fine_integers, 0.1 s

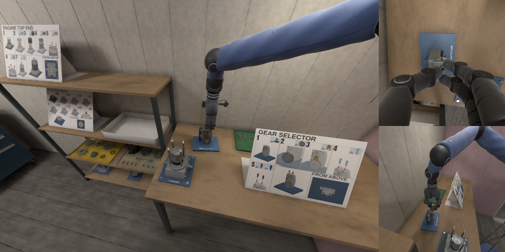R 734 68 998, 0 1 -100, -98 -20 0, 0, tips 0 -10 177, 15 11 179, -15 5 176. Base. Camera 141 21 1452, 76 21 -62, 27 -96 0
73437,6777,99772,-24292,19874,116,0,0,-987,17678,1517,1074,17861,-1517,545,17576,0,0,0

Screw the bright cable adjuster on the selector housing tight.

73651,6717,99750,-19191,24818,123,0,0,-75,17280,1517,252,17543,-1517,504,17544,-4,-9,-4
